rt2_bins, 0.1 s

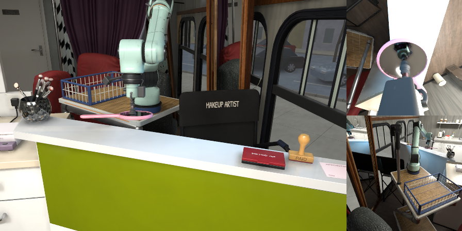R 615 -536 1151, 10 -14 -99, 55 -82 17, 0. Camera 1208 -1145 1439, -54 77 -33, 81 58 2

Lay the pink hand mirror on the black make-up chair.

0 129 131 128 128 127 129 255
